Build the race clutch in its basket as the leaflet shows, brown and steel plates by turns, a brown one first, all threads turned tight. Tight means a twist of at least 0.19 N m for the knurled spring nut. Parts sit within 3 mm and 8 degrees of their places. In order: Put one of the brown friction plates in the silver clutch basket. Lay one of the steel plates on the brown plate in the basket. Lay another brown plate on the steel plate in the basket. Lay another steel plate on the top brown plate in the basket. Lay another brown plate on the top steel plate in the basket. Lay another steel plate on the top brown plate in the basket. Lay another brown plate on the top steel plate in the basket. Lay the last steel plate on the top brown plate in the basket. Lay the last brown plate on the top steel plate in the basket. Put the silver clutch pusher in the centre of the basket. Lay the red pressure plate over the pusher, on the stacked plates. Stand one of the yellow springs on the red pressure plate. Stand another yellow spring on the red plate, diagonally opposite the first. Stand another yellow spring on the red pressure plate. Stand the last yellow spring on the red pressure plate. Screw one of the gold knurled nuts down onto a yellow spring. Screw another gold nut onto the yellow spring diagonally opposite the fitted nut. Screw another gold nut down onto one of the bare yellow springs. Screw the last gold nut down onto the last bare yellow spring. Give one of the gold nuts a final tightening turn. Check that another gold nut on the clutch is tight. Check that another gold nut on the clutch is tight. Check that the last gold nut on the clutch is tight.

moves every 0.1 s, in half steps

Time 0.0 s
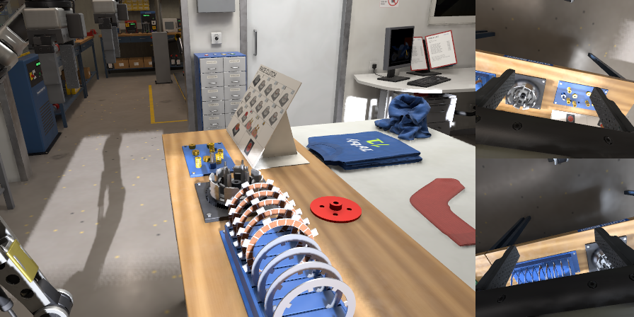C522 R430530403500600500480500598110e393482341 L427526480500600500480500598110e379484533

hold
L500504498
L501520486502506500500
L500546467506514501500e533520486
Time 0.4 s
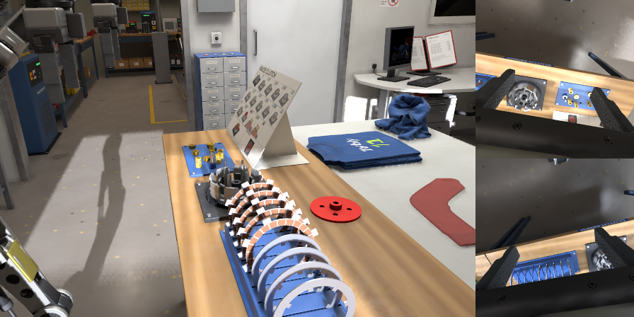C522 R430530403500600500480500598110e393482341 L427529478500600501483499599110e380484532

L498572449510522502500e551536478
L489590431507530504500e563548470
L478598416504534503500e566558464
L467594412498536500500e563566462
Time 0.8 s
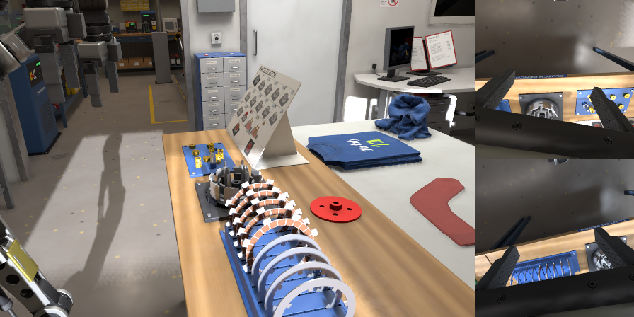C522 R430530403500600500480500598110e393482341 L424549462499600506506494600110e393494526

L462582415494536499500e554568464
L462562427492530500500e541558469
L468542447492520500500e527544479
L479522471494510501500e514526491
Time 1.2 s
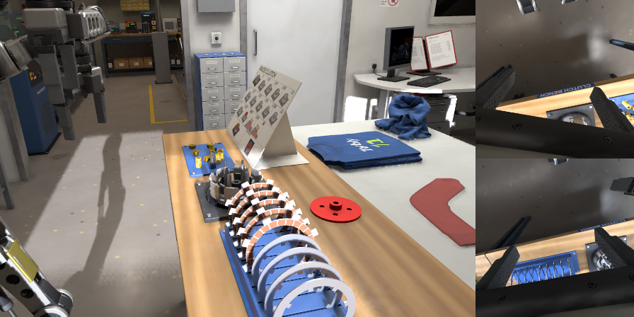C522 R430530403500600500480500598110e393482342 L416561448500600501525499597110e402507519

L492506488496504499500
hold
hold
hold
R500500498
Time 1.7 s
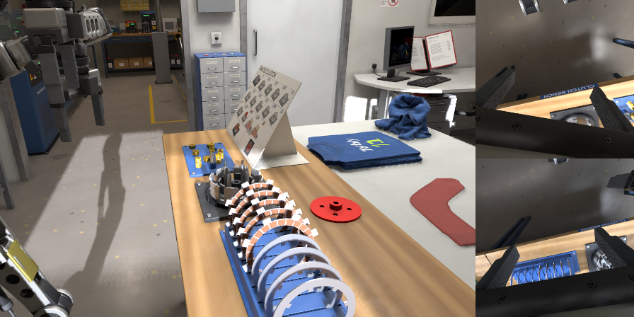C522 R430530403500600500480500598110e393482341 L416561448500600500526500597110e403508519

R502504488498502500500
R504508472496506497500e484502487
R503512456497510495500e472504478
R501516443497512495500e465508471
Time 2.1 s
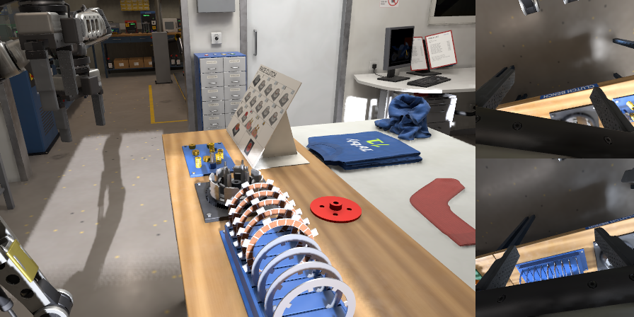C522 R431532396502600498486502599110e389483339 L416561448500600500526500597110e403508519

R499524433495512497500e460512466 L500500500
R496530426495514497500e457518461
R490536427496514497500e455526458
R485542430498512500500e455530458
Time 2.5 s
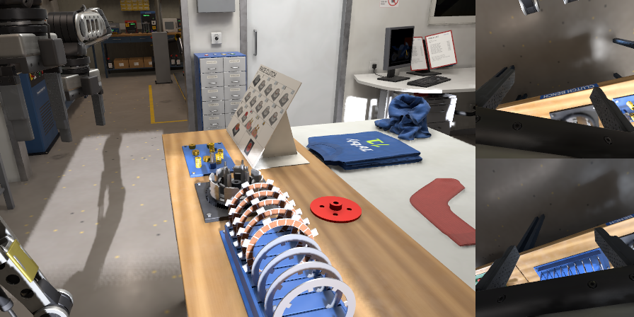C522 R429539380504600495496505600110e380487330 L416561448500600500526500597110e403508519

R480548439500508502500e459534461
R477552451502506502500e462538464
R477552463504502503500e470542467
R477548473504500503500e475540473
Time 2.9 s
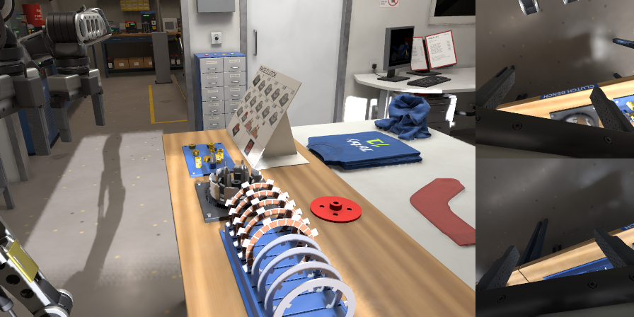C522 R425551370502600497499503600110e372496322 L416561448500600500526500597110e403508519

R477544483504498503500e482536478
R479536492504498503500e489530484
R486528497504498503500e494522489
R492518498502498502500
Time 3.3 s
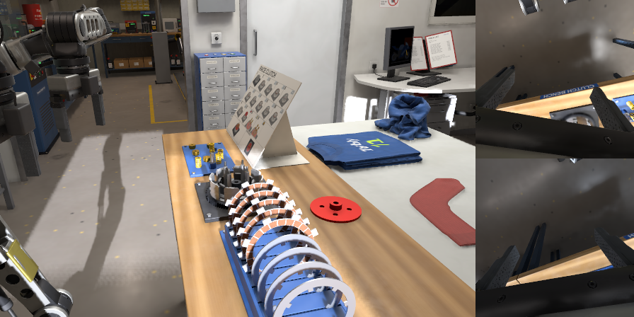C522 R421558368500600500498500600110e369503318 L416561448500600500526500597110e403508519

R494508499
hold
R500500500
hold
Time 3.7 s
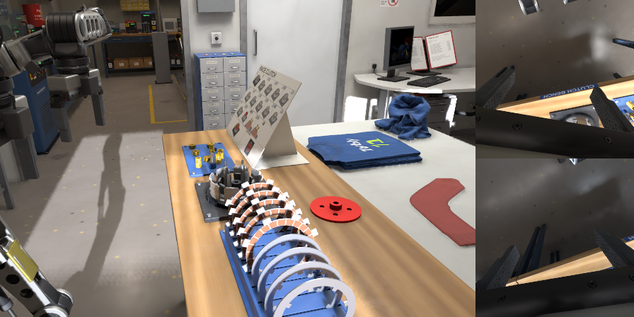C522 R420559368500600500497500600110e369503317 L416561448500600500526500597110e403508519

hold
B503500501
B510500504
B521500508
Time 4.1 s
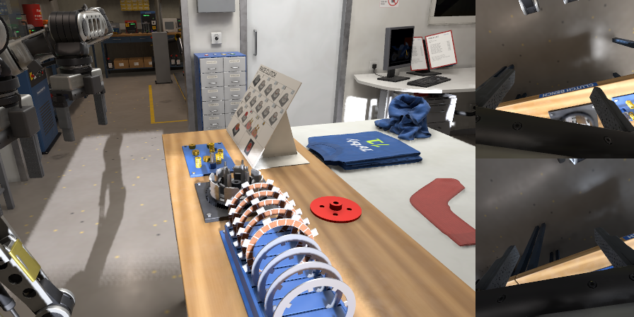C522 R423558369500600500497500600110e371503318 L418561449501600500525500597110e404508519

B533500512
B544501516
B552501520
B558501522
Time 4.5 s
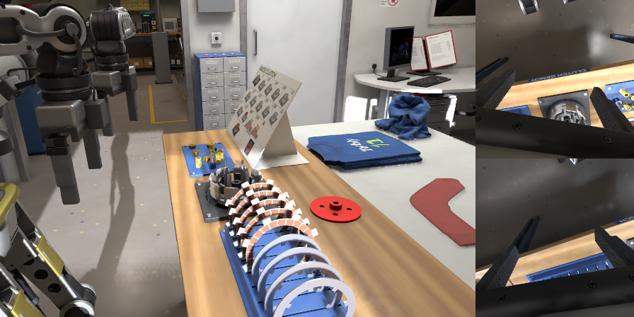C522 R447558378500600500491500600110e394503324 L437561458501600500520500598110e418508527

R502500500 B562501523
B565502524
B566502525
L499500502 B564501525
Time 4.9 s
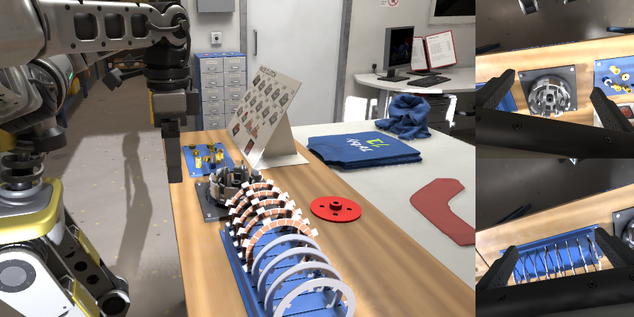C522 R479558394500600500484500599110e430503335 L463561472500600500513500599110e438508539

B560501523
B554501520
B547501518
B538501515
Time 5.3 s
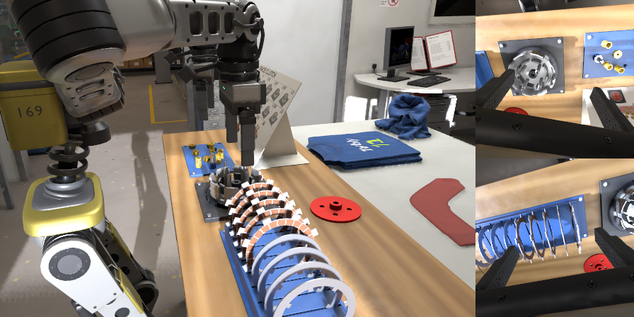C522 R504559408500600500478500598110e460503347 L483561485500600500507500600110e455508551

B528501511
B517500506
hold
hold
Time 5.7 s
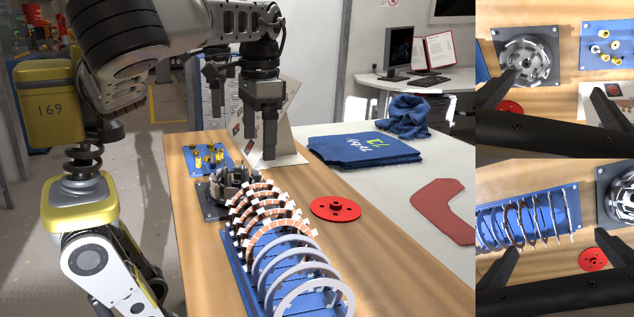C522 R510559412500600500476500597110e470503352 L489561489500600500505500600110e461508556

hold
hold
hold
hold
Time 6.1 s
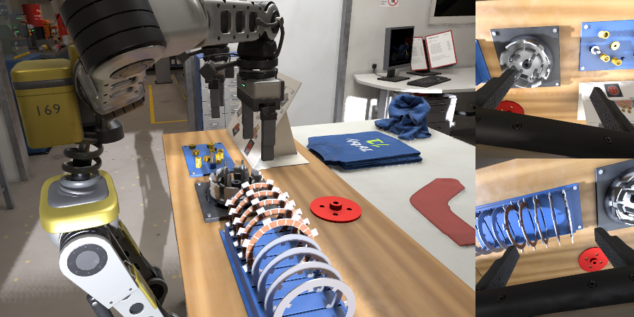C522 R510558411500600500476500597110e470503351 L488561489500600500505500600110e461508555

hold
E497502
E479515
E448536
E416559
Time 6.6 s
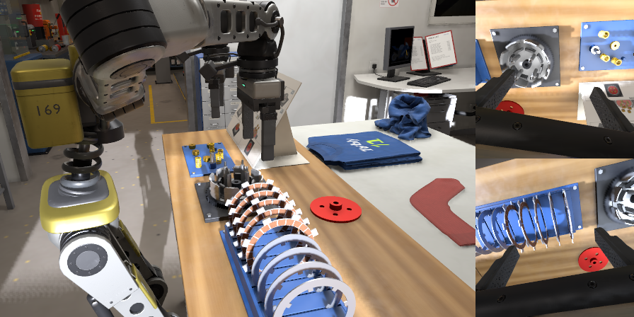C522 R510558411500600500476500597110e470503351 L488561489500600500505500600110e461508555

E395573
E393574
E413560
E446537
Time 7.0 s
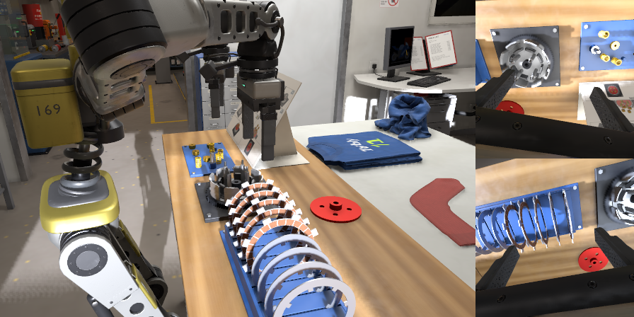C522 R510558411500600500476500597110e470503351 L488561489500600500505500600110e461508555

hold
hold
hold
hold
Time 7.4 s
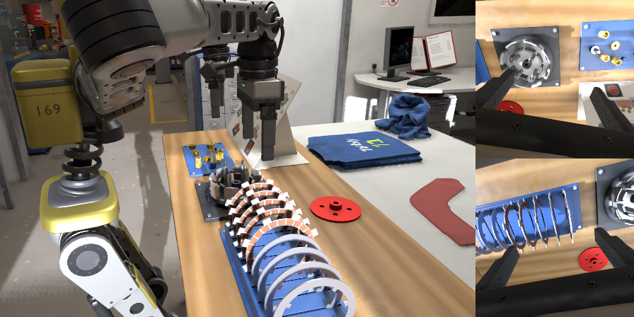C522 R510558411500600500476500597110e470503351 L488561489500600500505500600110e461508555

hold
hold
R502510508500500500460 L503510493500504500460
R502522518500500500460 L507522484500510500460
R502540528500500500460 L515538473500518500473
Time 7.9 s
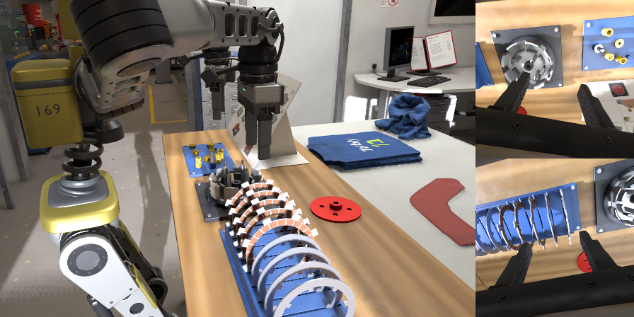C522 R510562414500600500476500597057e472503352 L489564486500600500511500599066e462509554

R503554536500502500460 L521550463500526500500
R503560534500502500466 L524558458500530500500
R503560526 L523556461500528500500
R500546512 L516542468500522500500
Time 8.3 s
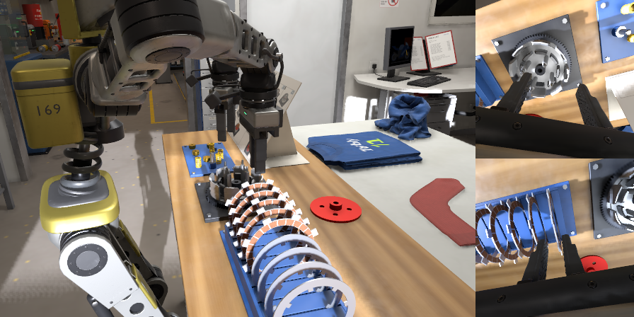C522 R511575420500600499477501597022e480500358 L494576478500600500531500595066e468516546

R501528504 L510526480500514500500
R500512500 L504512491
R500504500
hold
hold
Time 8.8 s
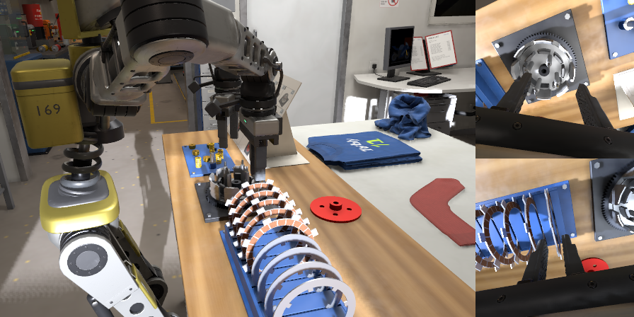C522 R511577421500600500477500597022e481501358 L495579476500600500535500594066e470518543

R500506500
R500512500
R500520500
R500524500
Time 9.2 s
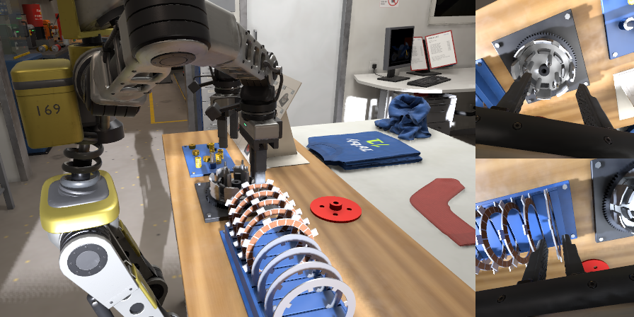C522 R511580421500600500477500597022e482502358 L495578476500600500535500594066e470518543

R500522500502500502500
R500514498
R500508500500500500500
hold
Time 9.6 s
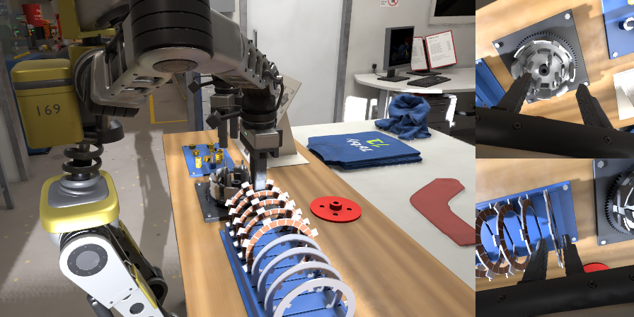C522 R511583420500600501477499597022e483503358 L495578476500600500535500594066e470518543

hold
R500498500500500500478
hold
hold
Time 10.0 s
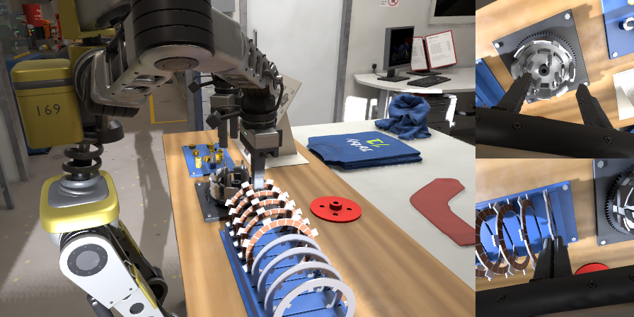C522 R511583421500600500477500597002e484503359 L495578476500600500535500594066e470518543

hold
R500498500 L502500498
R500486500 L503498493496502499500
R500472500 L504492487491502498500
R500450500502500500500 L505486475487500496500
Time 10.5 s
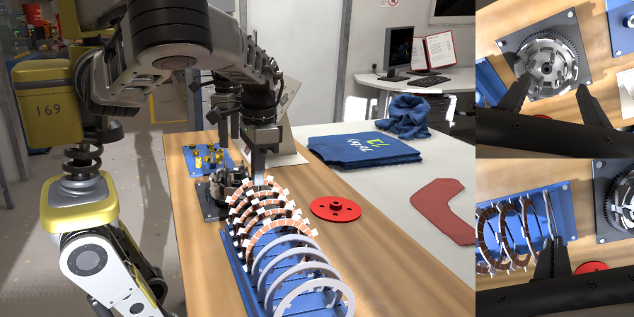C522 R511580421500600500477500597002e482502358 L496578475501600497536503593066e470519544

R500430502506500501500 L507480464481500496500
R497424505513500504500 L511476453476500495500
R495430507520500506500 L512472449472500493500
R495440505526500507500 L511472445470500494500
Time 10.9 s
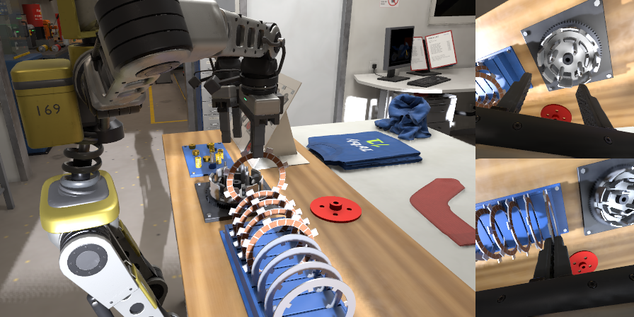C522 R510565421498600510478490597002e476505353 L498573465505598480536517592066e470520544

R493450507530500508500e479562467 L512472447472500493500
R493464505530500508500e474546475 L512472447472500493500
R496474501530500508500e464516481 L512474449472500493500
R498480498532500508500e452494485 L512474449472500493500
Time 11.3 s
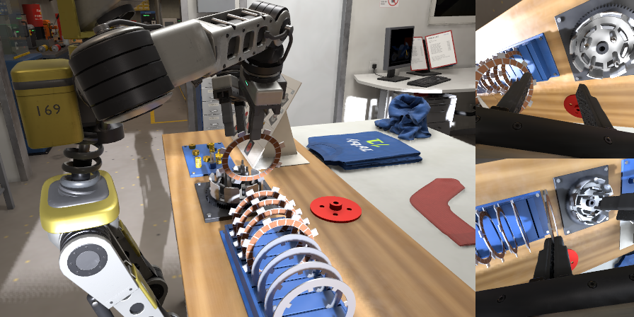C522 R509556422492594532479467592002e470514348 L500567453509591460537534586066e471523543

R499484494532500506500e449486488 L512472447472500493500
R498486492532500506500 L514470446472500493500
R499488494534500507500 L514472446472500493500
R501490496532502508500 L511474451474500493500
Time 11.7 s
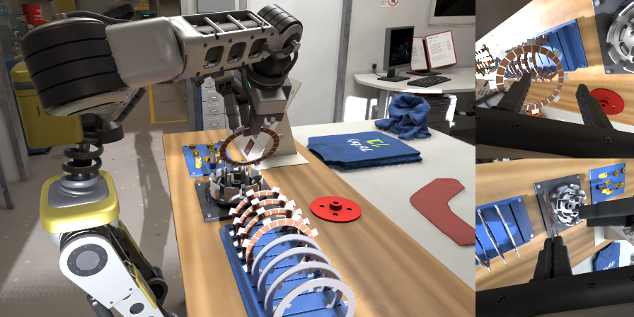C522 R508553421487583555481444580002e460512345 L503560442513580442539550578066e472528541

R501492496530502506500 L510478457476500495500
R499494496522500506500 L508482468481500496500
R500496498515500503500 L504488481487500498500
L502496491
